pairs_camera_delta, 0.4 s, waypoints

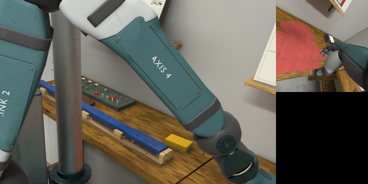R 228 248 653, -5 92 40, 98 -2 18, 64, tips 15 7 125, 21 87 126, 4 87 126. Base. Camera 1547, 5 -92 -39

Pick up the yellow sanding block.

position x=-1 y=+0 z=+0 grip=-1 thumb thumb_x=+0 thumb_y=+0 thumb_z=+0 index index_x=+0 index_y=+0 index_z=+0 middle middle_x=+0 middle_y=+0 middle_z=+0 | base forward=-40 left=+1 turn_left=-3.6
